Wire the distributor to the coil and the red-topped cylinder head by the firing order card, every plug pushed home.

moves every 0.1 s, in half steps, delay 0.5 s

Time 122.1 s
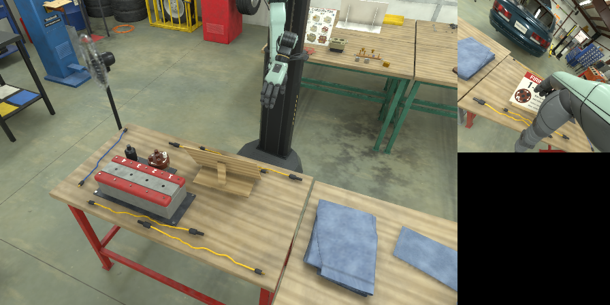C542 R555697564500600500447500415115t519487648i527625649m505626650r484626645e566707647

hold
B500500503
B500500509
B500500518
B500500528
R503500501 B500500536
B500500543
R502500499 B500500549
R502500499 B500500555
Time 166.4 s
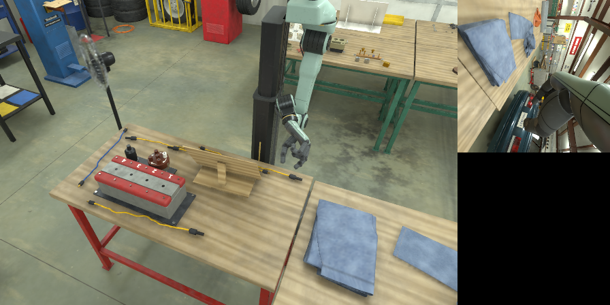C542 R558717476453552429583498444023t520527648i520585650m508553589r487548579e586745584

B441500502
B443500502
B447500502
B452500501
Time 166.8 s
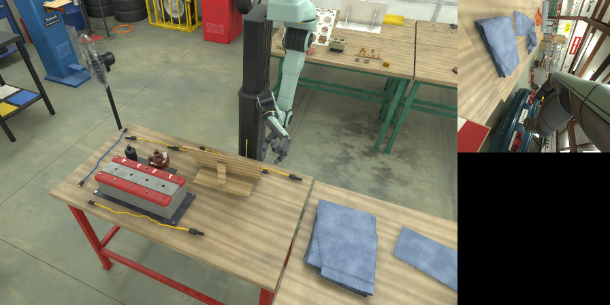C542 R538717484454552429583498445023t520527648i520585650m508553589r487548579e566745592

B458500501
B465500501
B474500501
R504500499 B483500501
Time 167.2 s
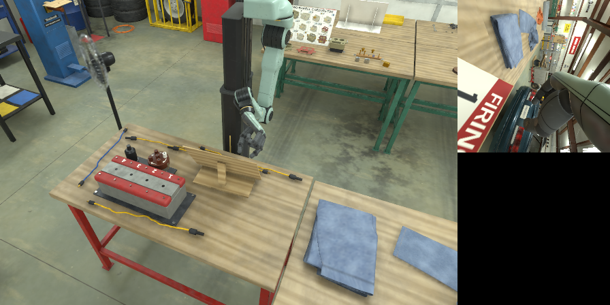C542 R513717493454552428584498445023t520527648i520585650m508553589r487548579e542745601

B492500500
B498500498
B501500494
B501500489
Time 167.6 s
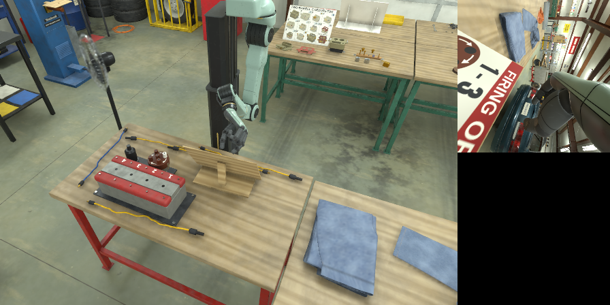C542 R496717500455552428584498445023t520527648i520585650m508553589r487548579e524745608

B500500484
B500500480
B500500476
R500500500 B500500472
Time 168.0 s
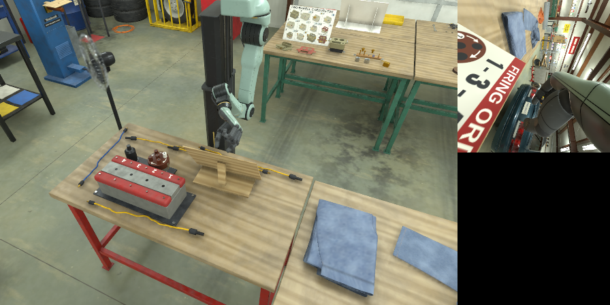C542 R492717501455552428584498446023t520527648i520585650m508553589r487548579e519745609

B500500468
B500500464
B500500460
B500500456
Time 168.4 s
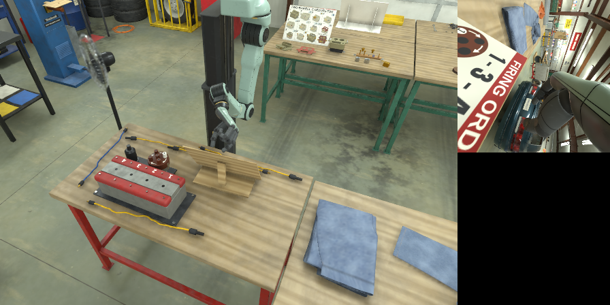C542 R486717502451552430581498442023t520527648i520585650m508553589r487548579e518745609

B500500453
B500500449
R498500501 B500500447
B500500444
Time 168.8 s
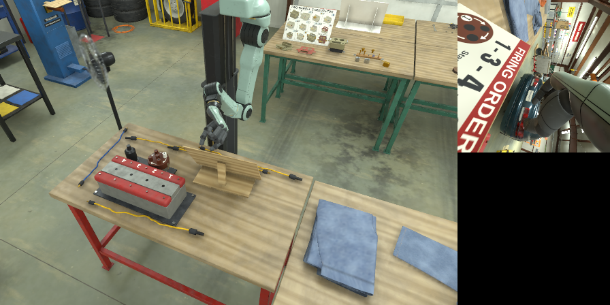C542 R473717506445552435575498434023t520527648i520585650m508553589r487548579e515745609

B500500441
B500500438
B500500437
B500500435
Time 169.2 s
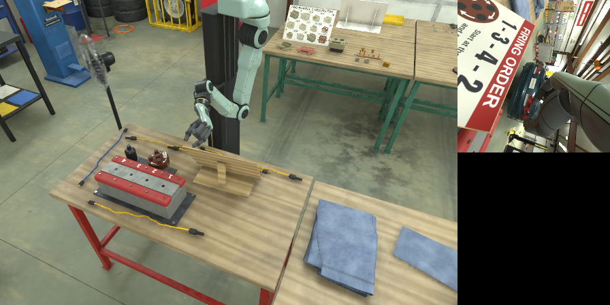C542 R454717513436552444565498424023t520527648i520585650m508553589r487548579e511745609

B500500433
B500500432
B500500432
B500500431
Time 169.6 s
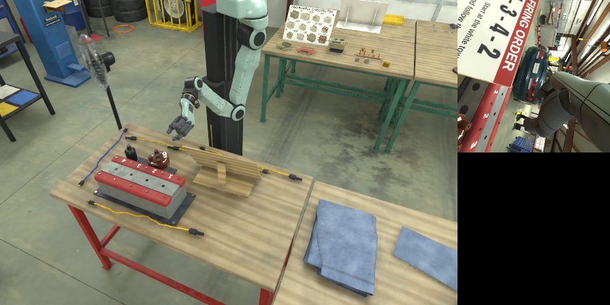C542 R431717526427552457550498413023t520527648i520585650m508553589r487548579e505745610

B500500430
B500500430
B500500430
B500500431
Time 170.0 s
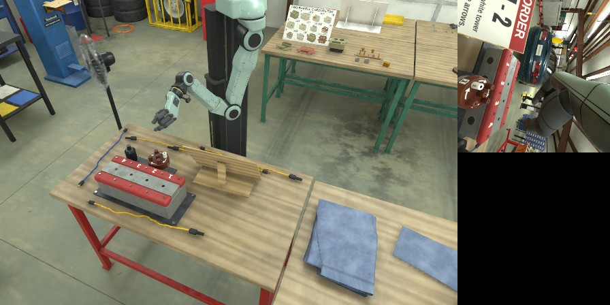C542 R410717545419552473531498405023t520527648i520585650m508553589r487548579e499745612

B500500433
B500500433
B500500435
B500500437
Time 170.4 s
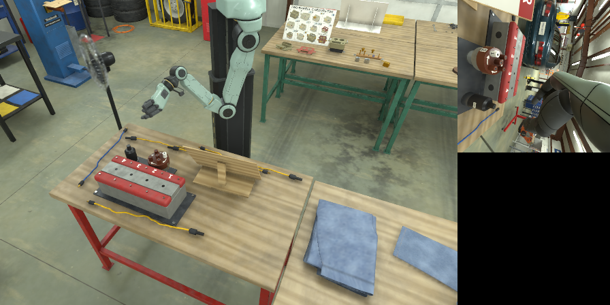C542 R392717570415552490510498401023t520527648i520585650m508553589r487548579e494745616

B500500439
B500500441
B500500443
B500500446
